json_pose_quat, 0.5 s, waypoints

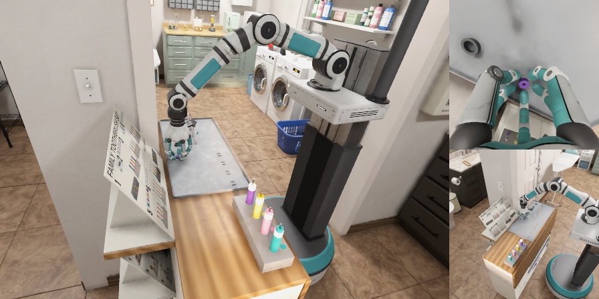R 705 -50 19, 0 0 -100, 39 92 0, 33, tips 0 -25 147, 24 -7 147, 15 19 147, -14 20 147, -23 -8 147. Base. Camera 902 851 632, -35 -77 -53, -93 37 9
{"arm": {"position": [0.705, -0.050, 0.019], "rotation": [0.002, -0.197, -0.980, -0.002], "gripper": 0.033, "thumb": [0.000, -0.025, 0.147], "index": [0.024, -0.007, 0.147], "middle": [0.015, 0.019, 0.147], "ring": [-0.014, 0.020, 0.147], "little": [-0.023, -0.008, 0.147]}, "base": [0.000, 0.000, 0.000]}

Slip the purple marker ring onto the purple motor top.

{"arm": {"position": [0.706, -0.050, 0.016], "rotation": [0.002, -0.197, -0.980, -0.001], "gripper": 0.019, "thumb": [0.000, -0.017, 0.147], "index": [0.016, -0.005, 0.147], "middle": [0.010, 0.013, 0.147], "ring": [-0.010, 0.014, 0.147], "little": [-0.016, -0.005, 0.147]}}
